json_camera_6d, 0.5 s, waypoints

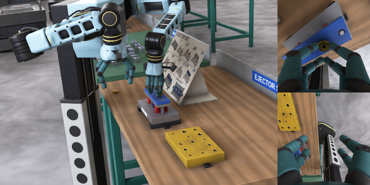R -76 -41 1326, 5 88 46, -96 16 -21, 70, tips 19 -44 131, 19 43 131, -19 43 131, -19 -43 131. L 68 -3 1688, 0 93 37, -33 35 -88, 21, tips 19 19 131, 19 -18 131, -19 -6 127, -19 7 127. Base. Camera 1521, -8 -94 -34
{"right": {"position": [-0.076, -0.041, 1.326], "rotation": [0.263, 0.438, -0.860, -0.964, 0.163, -0.211], "gripper": 0.070, "thumb": [0.019, -0.044, 0.131], "index": [0.019, 0.043, 0.131], "middle": [-0.019, 0.043, 0.131], "ring": [-0.019, -0.043, 0.131]}, "left": {"position": [0.068, -0.003, 1.688], "rotation": [0.942, 0.118, -0.313, -0.334, 0.347, -0.876], "gripper": 0.021, "thumb": [0.019, 0.019, 0.131], "index": [0.019, -0.018, 0.131], "middle": [-0.019, -0.006, 0.127], "ring": [-0.019, 0.007, 0.127]}, "base": [0.000, 0.000, 0.000]}

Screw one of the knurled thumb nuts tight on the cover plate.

{"right": {"position": [-0.075, -0.041, 1.326], "rotation": [0.263, 0.437, -0.860, -0.964, 0.163, -0.212], "gripper": 0.071, "thumb": [0.019, -0.044, 0.131], "index": [0.019, 0.043, 0.131], "middle": [-0.019, 0.043, 0.131], "ring": [-0.019, -0.043, 0.131]}, "left": {"position": [0.085, -0.008, 1.699], "rotation": [-0.019, 0.420, -0.907, -0.996, 0.069, 0.053], "gripper": 0.006, "thumb": [0.019, 0.009, 0.128], "index": [0.019, -0.003, 0.125], "middle": [-0.019, -0.003, 0.125], "ring": [-0.019, 0.003, 0.125]}, "base": [0.000, 0.000, 0.000]}
